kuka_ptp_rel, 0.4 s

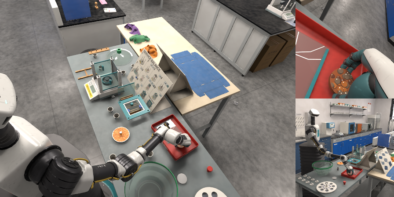R joints 33 13 51 -6 -51 28, 600 -403 26, 0 0 -100, 87 -50 0, 49, tips 16 14 125, 24 79 125, 7 77 125, -10 43 56, -22 42 51. Torso joints 443. Base. Camera -15 -473 1123, 56 31 -76, 55 -83 6

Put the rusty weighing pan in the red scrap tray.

PTP_REL {A1 0.37, A2 -0.13, A3 -1.88, A4 -0.30, A5 1.49, A6 0.24}
GRIP(33.7)
SET_thumb({thumb_x -1.4, thumb_y -4.8, thumb_z 1.8})
SET_index({index_x 0.4, index_y 2.8, index_z 0.9})
SET_middle({middle_x 0.3, middle_y 1.9, middle_z 1.9})
